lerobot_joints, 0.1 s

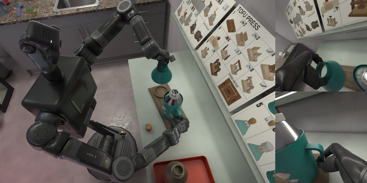R joints 64 11 -91 57 -72 20 -164, 553 112 895, -24 67 -71, 94 34 0, 0, tips 15 40 124, 24 48 125, 7 49 125, -10 41 62, -22 40 56. L joints 122 50 -112 116 80 -107 125, 425 294 1161, 0 0 -100, -41 -91 0, 47, tips 15 -15 124, 24 -77 125, 6 -78 125, -10 -42 56, -22 -41 51. Torso joints 386. Base. Camera 445 -368 1849, -15 56 -82, 98 17 -7
{"right_j1.pos": 64.4, "right_j2.pos": 11.3, "right_j3.pos": -91.4, "right_j4.pos": 57.1, "right_j5.pos": -72.1, "right_j6.pos": 20.0, "right_j7.pos": -163.7, "right_grip.pos": 0, "right_thumb_x.pos": 14.9, "right_thumb_y.pos": 40.4, "right_thumb_z.pos": 124.5, "right_index_x.pos": 23.7, "right_index_y.pos": 47.8, "right_index_z.pos": 124.9, "right_middle_x.pos": 6.8, "right_middle_y.pos": 49.1, "right_middle_z.pos": 125.2, "right_ring_x.pos": -10.0, "right_ring_y.pos": 41.1, "right_ring_z.pos": 61.6, "right_little_x.pos": -21.7, "right_little_y.pos": 39.6, "right_little_z.pos": 55.6, "left_j1.pos": 121.8, "left_j2.pos": 49.7, "left_j3.pos": -111.5, "left_j4.pos": 116.3, "left_j5.pos": 79.6, "left_j6.pos": -106.6, "left_j7.pos": 124.6, "left_grip.pos": 49, "left_thumb_x.pos": 15.0, "left_thumb_y.pos": -15.1, "left_thumb_z.pos": 124.4, "left_index_x.pos": 24.5, "left_index_y.pos": -77.0, "left_index_z.pos": 125.5, "left_middle_x.pos": 6.3, "left_middle_y.pos": -78.0, "left_middle_z.pos": 125.1, "left_ring_x.pos": -9.7, "left_ring_y.pos": -42.1, "left_ring_z.pos": 56.0, "left_little_x.pos": -21.8, "left_little_y.pos": -41.4, "left_little_z.pos": 51.4, "t1.pos": 386.0, "forward.pos": 0.0, "left.pos": 0.0, "turn_left.pos": 0.0}

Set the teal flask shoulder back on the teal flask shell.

{"right_j1.pos": 64.5, "right_j2.pos": 11.3, "right_j3.pos": -91.5, "right_j4.pos": 57.2, "right_j5.pos": -72.2, "right_j6.pos": 19.9, "right_j7.pos": -163.4, "right_grip.pos": 0, "right_thumb_x.pos": 15.7, "right_thumb_y.pos": 46.4, "right_thumb_z.pos": 122.7, "right_index_x.pos": 22.9, "right_index_y.pos": 44.9, "right_index_z.pos": 123.9, "right_middle_x.pos": 6.5, "right_middle_y.pos": 45.7, "right_middle_z.pos": 123.8, "right_ring_x.pos": -10.0, "right_ring_y.pos": 41.7, "right_ring_z.pos": 61.3, "right_little_x.pos": -21.4, "right_little_y.pos": 39.6, "right_little_z.pos": 55.5, "left_j1.pos": 126.3, "left_j2.pos": 40.6, "left_j3.pos": -115.6, "left_j4.pos": 108.7, "left_j5.pos": 86.0, "left_j6.pos": -104.1, "left_j7.pos": 126.0, "left_grip.pos": 34, "left_thumb_x.pos": 18.4, "left_thumb_y.pos": -54.2, "left_thumb_z.pos": 113.2, "left_index_x.pos": 21.9, "left_index_y.pos": -56.8, "left_index_z.pos": 121.3, "left_middle_x.pos": 6.0, "left_middle_y.pos": -58.5, "left_middle_z.pos": 119.2, "left_ring_x.pos": -9.8, "left_ring_y.pos": -41.9, "left_ring_z.pos": 56.4, "left_little_x.pos": -21.2, "left_little_y.pos": -40.6, "left_little_z.pos": 52.3, "t1.pos": 385.4, "forward.pos": 0.1, "left.pos": -0.1, "turn_left.pos": 0.0}
